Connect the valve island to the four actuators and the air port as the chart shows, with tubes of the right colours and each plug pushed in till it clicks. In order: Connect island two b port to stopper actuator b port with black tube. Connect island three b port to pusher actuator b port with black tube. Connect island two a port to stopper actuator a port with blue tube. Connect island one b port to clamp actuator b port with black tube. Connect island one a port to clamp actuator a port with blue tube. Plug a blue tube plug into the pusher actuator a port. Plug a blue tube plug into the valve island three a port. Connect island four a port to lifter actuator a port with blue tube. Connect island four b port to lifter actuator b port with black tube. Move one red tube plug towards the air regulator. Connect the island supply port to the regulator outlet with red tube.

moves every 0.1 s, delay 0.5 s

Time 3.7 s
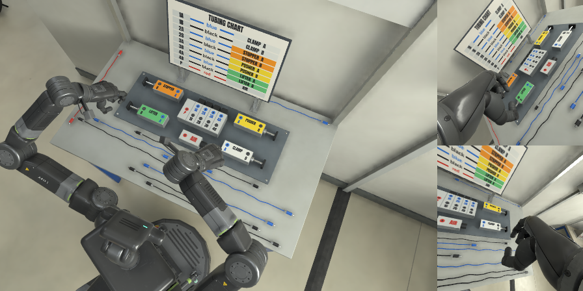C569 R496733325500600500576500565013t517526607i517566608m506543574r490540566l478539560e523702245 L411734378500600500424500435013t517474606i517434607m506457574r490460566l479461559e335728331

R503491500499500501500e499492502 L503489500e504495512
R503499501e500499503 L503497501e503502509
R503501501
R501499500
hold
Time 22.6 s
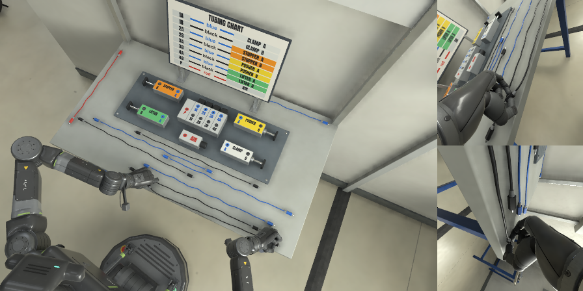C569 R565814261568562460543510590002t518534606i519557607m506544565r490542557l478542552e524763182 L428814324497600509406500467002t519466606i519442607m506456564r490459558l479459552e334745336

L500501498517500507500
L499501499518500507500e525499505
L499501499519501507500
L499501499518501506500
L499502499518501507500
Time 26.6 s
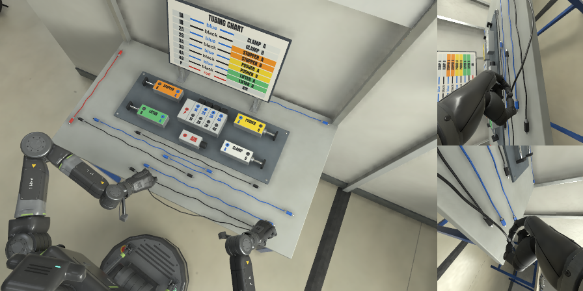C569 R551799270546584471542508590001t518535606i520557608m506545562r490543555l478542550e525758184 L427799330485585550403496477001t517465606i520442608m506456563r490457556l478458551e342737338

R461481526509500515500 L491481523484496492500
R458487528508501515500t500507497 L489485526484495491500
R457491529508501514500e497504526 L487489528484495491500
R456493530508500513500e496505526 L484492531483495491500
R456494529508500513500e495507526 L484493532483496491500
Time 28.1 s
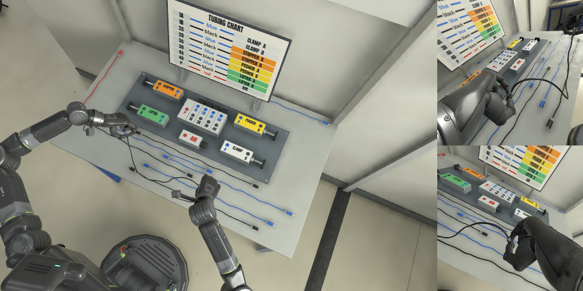C569 R483779317471595514541499591001t518534606i519556608m506545562r490543556l478542551e519765221 L411778370528589464414507450001t516465606i519443608m506456563r490457556l478458551e314741329

R474496517505501508500 L496497507495499498500
R482498510504500505500t500508497i502490494
R492498504502500503500e497501504
hold
Ri502490493
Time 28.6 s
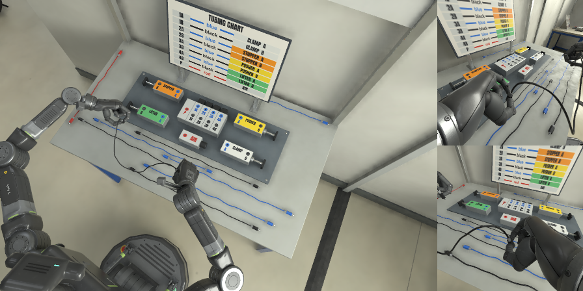C569 R461777332451583526542497591001t518534606i519556608m506545562r490543556l478542551e510772234 L405776382541574447418505443001t516465606i519443608m506456563r490457556l478458551e320744332

L500499499
Lt505486493
hold
hold
R501499498 L502498497
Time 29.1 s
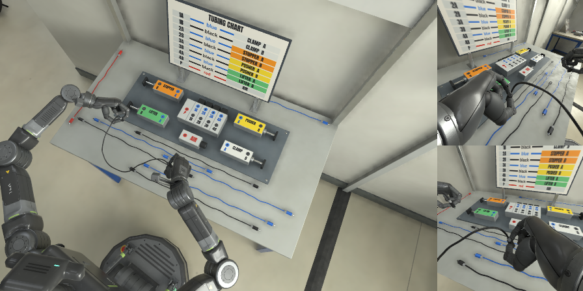C569 R456776335447580528542496590001t518534606i519556608m506545562r490543556l478542551e508773237 L405776383541573446418504443000t517464606i520443608m506456563r490457556l478458551e321744332

R501499497
hold
R501499498
hold
hold
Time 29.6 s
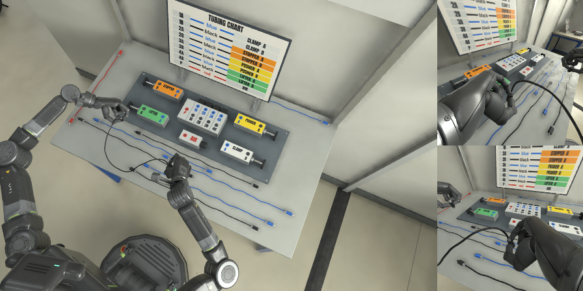C569 R456776335447580528542496590002t518534606i519556608m506545562r490543556l478542551e508773237 L405776383541573446418504443000t519465606i520443607m506456563r490457556l478458551e321744332

R500499499 B502500500
B508502500
B518504500
B528506500
R502501503500500500500 B537507500
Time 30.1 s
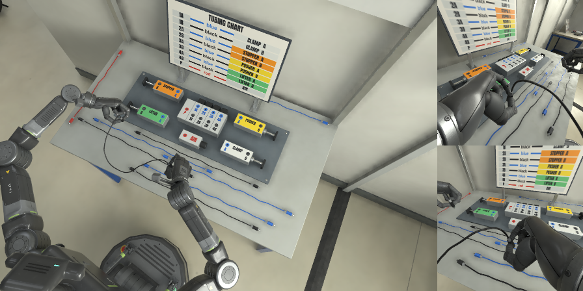C569 R456776335447580528542496590002t518534606i519556608m506545562r490543556l478542551e508773236 L405776383541573446418504443001t519465606i520443607m506456563r490457556l478458551e321744332

B545509500
B551510500
B554511499
B556511499
R500499498 B557511500
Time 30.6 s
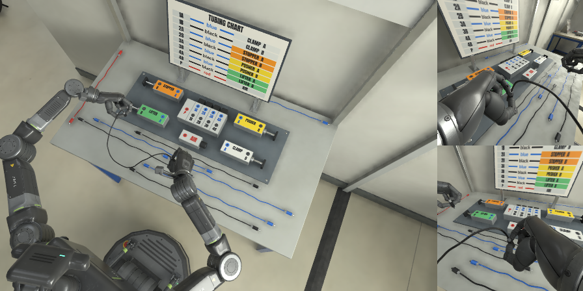C569 R460776345447580529542496590002t518534606i519556608m506545562r490543556l478542551e512773247 L409776393542573446418504443001t519465606i520443607m506456563r490457556l478458551e326744343

B556511500
B552511500
Lt501486493i501512492m500499499 B546510500
Lt501491496i501508495r500500499 B540508500
Lt501494497i499506496 B533506500
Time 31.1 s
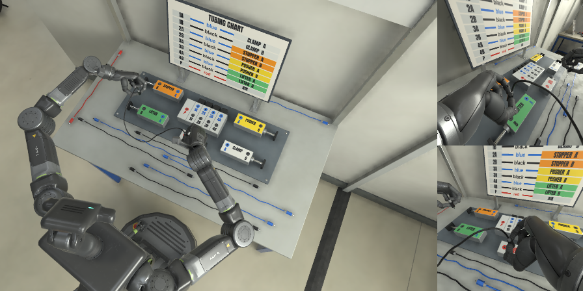C569 R473776374447580529543496590002t518534606i519556608m506545562r490543556l478542551e525773275 L422776421541573446418504443001t519466607i520443608m506456563r490457556l478458551e338744371

Li498507495 B524505500
Li499507496 B513503500
Li500506497
hold
hold
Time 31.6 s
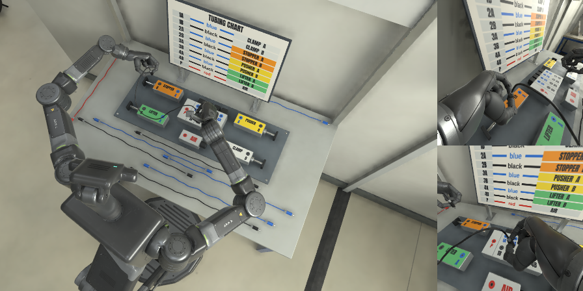C569 R483777397447580529543496590002t518534606i519556608m506545562r490543556l478542551e535773297 L432776444541573445418504443002t519465607i521443608m506455562r490457556l478458550e348744393

hold
hold
hold
hold
hold
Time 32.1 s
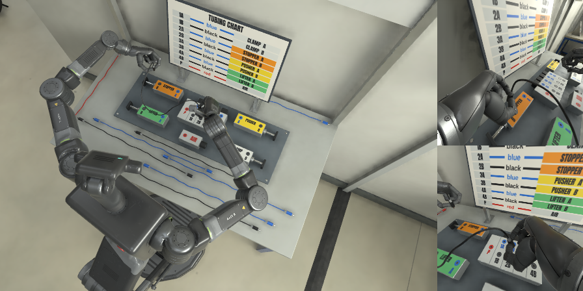C569 R484776399447580529543495590002t518534606i519556608m506545562r490543556l478542551e536773301 L433775446542573446418505443002t519466607i518443607m506455562r490457555l478458550e349744396

hold
hold
hold
hold
hold
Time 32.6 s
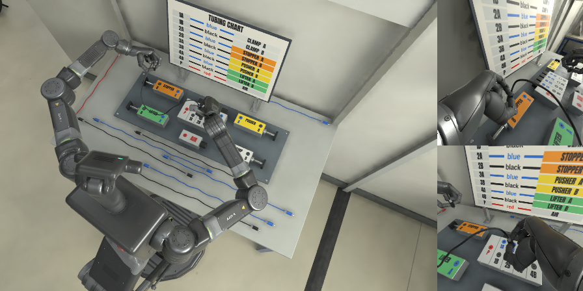C569 R484776399447580529543496590002t518534606i519556608m506545562r490543556l478542551e536773301 L434776447541573446418504443002t519466607i518443607m506455562r490457555l478458550e349744397

R499504499502500503500 L500504498497500498500
R499510499503500507500t501507498 L501512497494500496500
R499518500505499511500 L502521496491500494500
R499522501506499513500 L503525496489500492500e508525501
R499525500506500512500t501509497i502489493 L502528496489500492500e510529501
R498525499505500511500t501509496 L501527496491500493500e510528500
R498520499504499507500 L502521496494500495500t500494497
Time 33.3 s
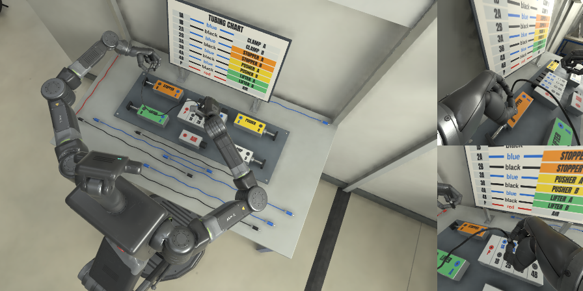C569 R484779399444577530543496590002t518534606i519556608m506545562r490543556l478542551e536776299 L434778447543569443418504443002t519466607i518443607m506455562r490457555l478458550e350746397

R499514499503500504500 L501514497496500497500
R499507499 L501506498
R500502499500500501500 L500501498
hold
hold
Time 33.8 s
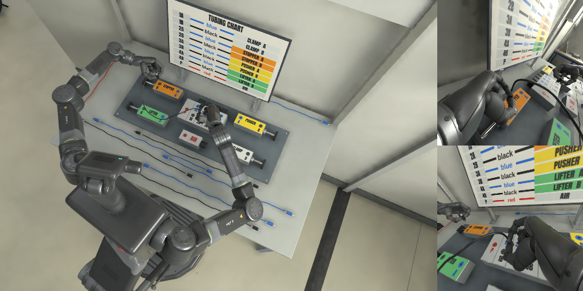C569 R482790400430562535542496591001t518534607i523555607m506545562r490543556l478542551e533789291 L435791445551553432418504442002t519466607i518443607m506455562r490457555l478458550e354759397

Rt503509496i498490492
hold
hold
Ri502491494
hold
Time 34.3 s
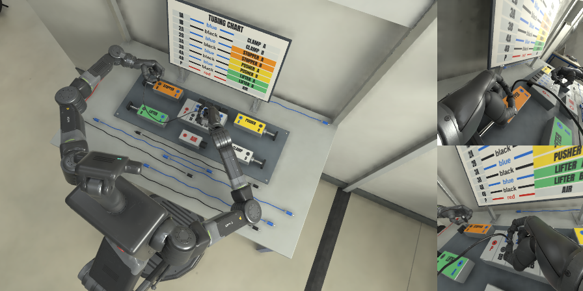C569 R482792401429560536542496591001t518534607i524555607m506545562r490543556l478542551e532790290 L435793444551551431418504442002t519466606i518443607m506455562r490457555l478458550e355760397

hold
hold
hold
R501506498506500498500 L500500499506500501500e497504498
R502512498511500495500 L500502499512500502500
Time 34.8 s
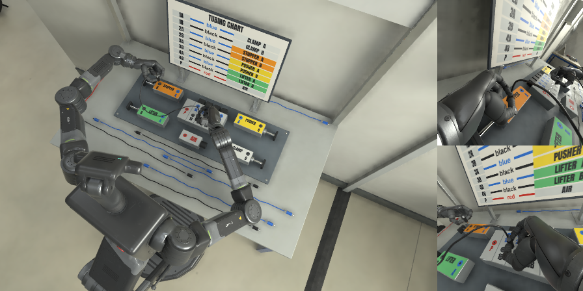C569 R482792401429560536542496591002t520534607i519555607m506545562r490543556l478542551e532790290 L435793444551551431418504442002t519466606i518443607m506455562r490457555l478458550e355760397

R502514497508500496500 L499503498515499502500
R501509498t499510495i502490493 L500502498515499501500
R501507498502500500500 L499504499509500501500
R501506499502500498500 L500506499
R502505498500501494500t501511495i500489492 L501507499501500500500t499494497
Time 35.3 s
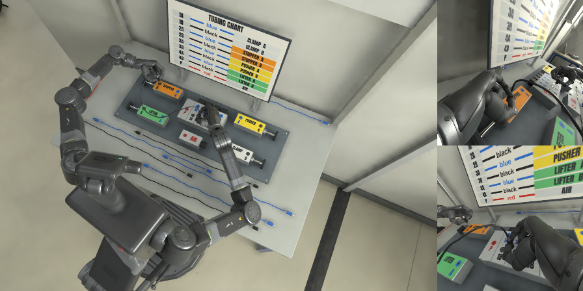C569 R483795401431560540542488590002t520534607i519555607m506545562r490543556l478542551e531793287 L435794445551557436418508443002t519466606i518443607m506455562r490457555l478458550e353761396

R502505498497502491500t501512495i499488492 L501507499
R503505498497502493500i501487491 L500507500501500499500
R502503499i503488492 L500505500501500498500
Rt499512494 L500503499
Lt500493497i501507496
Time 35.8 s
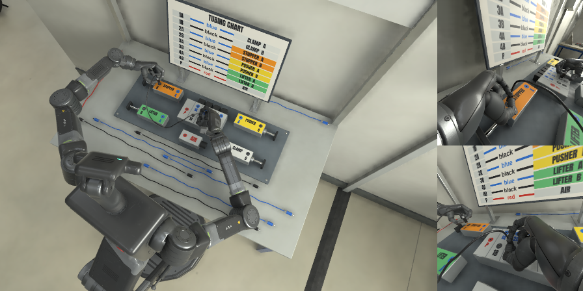C569 R483798400434561543541481589002t519534606i521556607m506545562r490543556l478542551e531795286 L435798445550566445418515444002t518466606i518443607m506455562r490457555l478458550e350761395

Lt500491496i502508495
Lt500489495i502509494
Lt500488494i502510494
Lt501487493i502512493
Lt501486493
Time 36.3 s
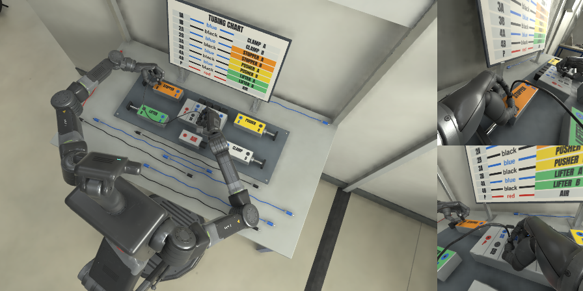C569 R483799400439566543541481589001t521534606i519556607m506545562r490543556l478542551e530794287 L434800445552566445419517444002t518466606i518443607m506455562r490457555l478458550e350763394

hold
hold
hold
hold
hold
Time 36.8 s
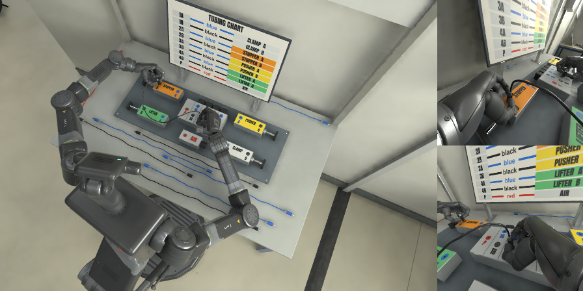C569 R483799400439566543541481589001t521534606i519556607m506545562r490543556l478542551e530794287 L434800445552566445419517444002t518466606i520444607m506455562r490457555l478458550e350763394

R502503498499501498500t498515493i503485490 L503502499501500499500t501483491i501514491
R502505498500501495500t499517491i504483488 L504505499502500497500t502481489i502516489
R502507499t498518490 L504507499502500497500t502480488i502516488e501512497
R502510499501501497500 L504509499502500498500e502513497
R502512499501501498500 L503510499502500498500e502512497
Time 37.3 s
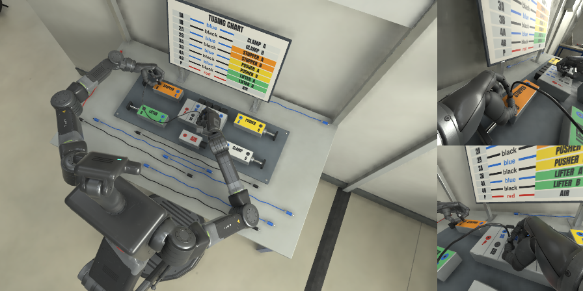C569 R483799400439566543541481589001t521534606i519556607m506545562r490543556l478542551e530794287 L434800445551566445419517444002t518466606i521444607m506455562r490457555l478458550e350763394

R503513499501500499500 L502511499502500498500e501510497
R503513500501500499500 L502512499e502510498
R503514500 L502511499500500499500e502510498
Rt499518489i504483490
hold
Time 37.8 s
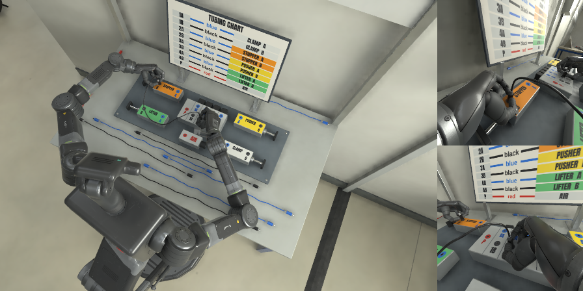C569 R483800400443568546541476588001t521535606i519556607m506545562r490543556l478542551e529796286 L435801445555565448420523444002t521466606i519444607m506455562r490457555l478458550e350766393

hold
Lt497481488i503517489
hold
hold
R501505499500500501500t499510495i502491495 L502504499t498490495i501509495
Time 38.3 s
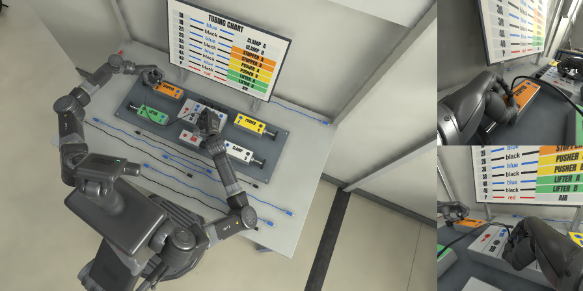C569 R483800400444568547540472587001t522535606i519556607m506545562r490543556l479542551e529796286 L435802445557565449421526445002t522466606i519443607m506455562r490457555l478458550e350769393

R500499499t500499500i500499500 L501499499t500501500i500501500
R500498499500500501500i500501500 L500498499i500499500
R500498499t500498500 L500498499t500502500i500498500
Rt500498501i500502500 Lt500502500i500497500
Rt500497501i500502499 Lt500503500i500497500
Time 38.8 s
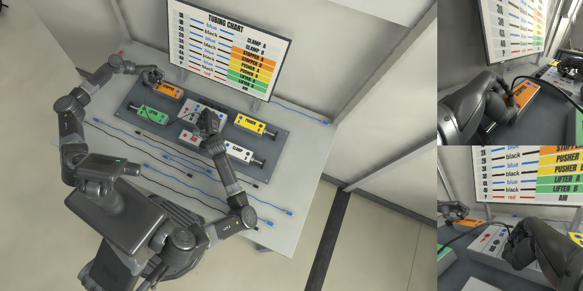C569 R483800400445569547540472587001t522535606i519556607m506545562r490543556l479542551e529796286 L435802445556565449421525445002t522466606i519443607m506455562r490457555l478458550e350769393

Rt498493501i499509500m500499504r500498504l501498502 Lt498507500i499493500m500501504r500501504l501501503
Rt497494500i499508500m500498507l500499504 Lt496507501i499494501m500501506l500501503
Rt496500500i499502501m500498507r500498507l500499505 Lt495506501m500500506r500502507l501502506
Rt496497500i500503500m500500506l500499503 Lt494503500m500500506r500501504l500501503
R501499499t496496500i500502500m500500505r500499504l501498504 Lm500500505r500500504
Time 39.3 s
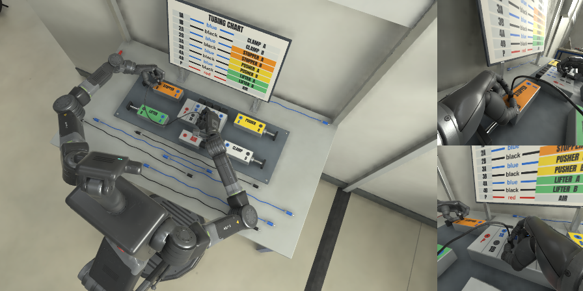C569 R483800400445569547540472587005t522532607i518559607m506545562r490543556l478542551e529797285 L435802446556565449421525445007t522469606i519440607m506455562r490457555l478458550e350768392

Rt496495500r500500502 Lt495501500m500501505r500500502l500500502
Rt496497499m500500502r500500502 Lt496500500r500500502
Rr500500502l500500501 Lt496500500r500500502
R500501499l500500501 Lt496499500r500500502l501500502
Lr500501501
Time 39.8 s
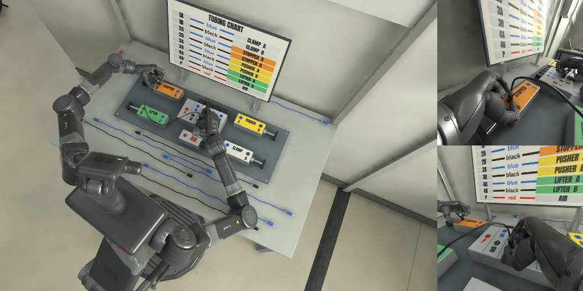C569 R483800400444568547540473587014t518526607i518567608m506543572r490540563l479540557e529796286 L435801445556565449421525445016t518475606i518434608m506456571r490459563l478460556e349768392

hold
Rt497500500
R501499499 L501500499t496499501
R504493496 L499497501
R508483494t498500500 L497491503t497499501
R511471491t501500501e514484498 L494481505
R512463487500500499500t502501501e518479497 L491470506t502499500
R516460483499500498500t502501501 L488463508501500500500t503499499
R520463480498499496500 L487460508502500501500t503499499
